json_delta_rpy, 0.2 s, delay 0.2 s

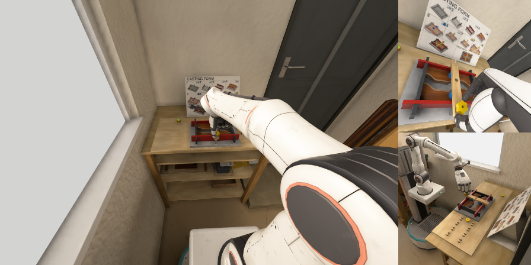R 588 30 113, 0 0 -100, 87 -50 0, 22, tips 21 36 177, 22 97 178, 9 62 105, -14 57 94, -30 55 85. Camera 25 153 601, 76 -3 -65, -4 -100 0

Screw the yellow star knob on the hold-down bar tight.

{"arm": {"grip": 0.08, "thumb": {"thumb_x": 0.2, "thumb_y": 2.1, "thumb_z": 0.0}, "index": {"index_x": 0.2, "index_y": -2.9, "index_z": 0.1}}}
